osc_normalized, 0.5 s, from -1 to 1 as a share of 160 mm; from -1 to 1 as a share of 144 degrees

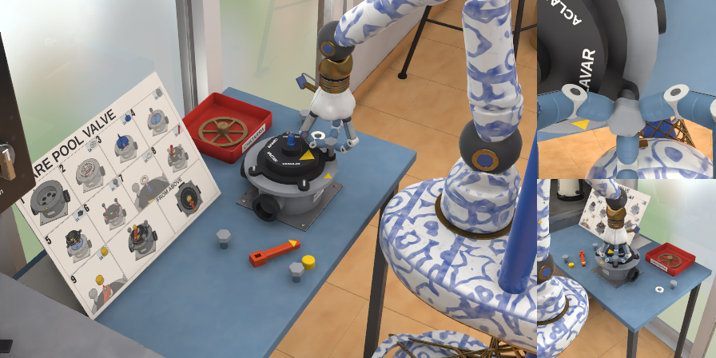R 381 -1 123, 0 0 -100, -74 -68 0, 23, tips 0 -20 132, 17 9 132, -16 10 132. Base. Camera -188 1262 1195, 38 -66 -64, -87 -49 0

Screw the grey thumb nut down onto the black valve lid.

[-0.001, 0.000, 0.003, 0.001, 0.000, -0.140, 0.88, 0.000, 0.000, 0.000, 0.000, 0.000, 0.000, 0.000, 0.000, 0.000, 0.000, 0.000, 0.000]
